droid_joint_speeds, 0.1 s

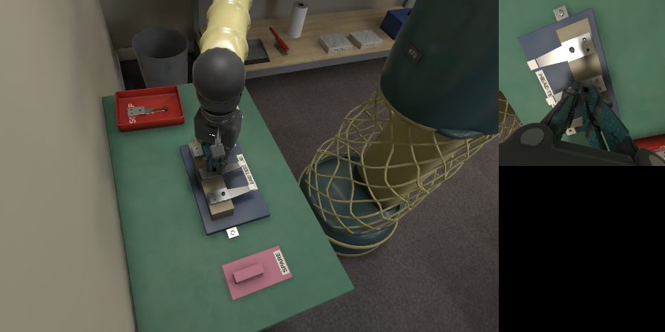R joints 90 11 90 81 90 90 12, 787 152 73, 0 0 -100, 84 -54 0, 14. Torso joints 633. Camera 891 522 605, -26 -52 -81, -95 30 11

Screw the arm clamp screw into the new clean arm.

[0.02, -0.02, -0.03, -0.08, 0.03, -0.01, -1.92, 0.88, 0.002]
